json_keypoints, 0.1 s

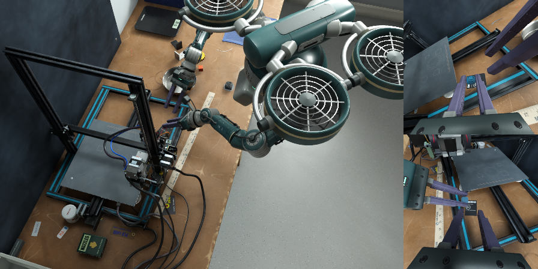R 387 -182 106, 65 33 -69, 42 -91 -3, 33. L 426 -135 81, 53 -57 -62, -84 -47 -29, 21. Camera 694 712 1472, -22 -46 -86, -88 48 -2
{"right": {"points": [308.6, -221.5, 188.3, 375.5, -158.3, 106.8, 398.0, -206.6, 105.3]}, "left": {"points": [361.9, -66.2, 155.7, 408.6, -144.8, 75.3, 443.2, -125.5, 87.0]}}

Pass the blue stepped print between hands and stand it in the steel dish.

{"right": {"points": [320.8, -221.0, 197.9, 382.4, -151.9, 117.0, 405.5, -199.6, 111.4]}, "left": {"points": [357.8, -72.1, 163.3, 411.0, -141.6, 78.9, 442.4, -127.2, 95.6]}}
